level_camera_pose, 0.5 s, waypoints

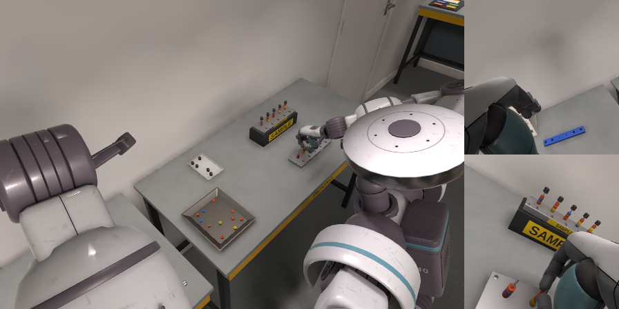R 333 1081 1151, -5 100 8, -55 -9 83, 0, tips 23 44 133, 27 70 135, 9 55 82. L -281 455 304, 0 100 0, 83 0 -56, 119, tips 21 14 152, 30 -130 154, 6 -130 154. Base. Camera 1130, -1 70 72, 100 2 0
R583770538495600508445491583000t500500500i500500500m500500500 L430614326500600500583500444119t500500500i500500500m500500500 B500500500

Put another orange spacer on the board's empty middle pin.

R583770538495600508445491583004t501497500i499505500m500499508
